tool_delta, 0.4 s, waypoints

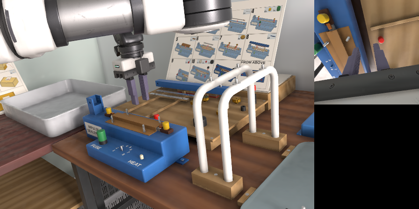R -87 249 779, 0 100 -1, 71 0 71, 29. Base. Camera 328, -5 33 94, 99 15 0

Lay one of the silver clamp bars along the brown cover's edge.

R565639500499500500500 B500500500
